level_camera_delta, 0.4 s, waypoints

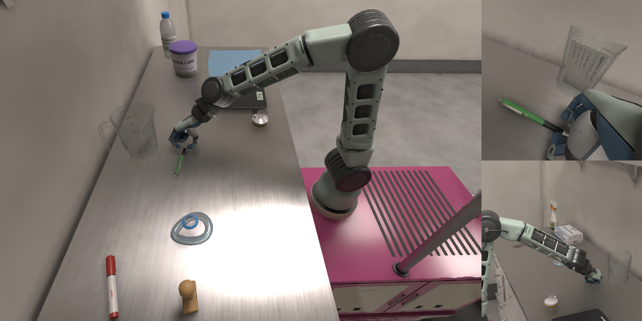R -169 605 627, -4 93 -37, -100 0 10, 13, tips 14 21 91, 14 58 92, 5 37 63, -8 34 56, -18 33 50. Camera 619, 2 72 69, 100 -3 0

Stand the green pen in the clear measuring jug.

R499517501500500500499t500501500i499500500m500500500r500500500l500500500
